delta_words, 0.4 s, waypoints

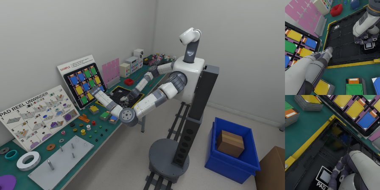R -129 856 1057, -2 100 1, -90 -2 44, 0, tips 18 40 105, 19 53 107, 7 44 66, -10 41 59, -22 41 53. L -281 724 906, 0 100 0, 6 0 -100, 29, tips 55 -104 74, 26 -141 100, 4 -154 102, -18 -145 97, -40 -124 84. Base. Camera 854, 4 55 83, 100 -6 0

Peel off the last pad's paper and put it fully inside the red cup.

R up 4 near 1 tipaway 0t500500500i500497499m500500500r500500500l501499500 L right 0 close 1t500500500i501498497m500500500r500500501l500500501
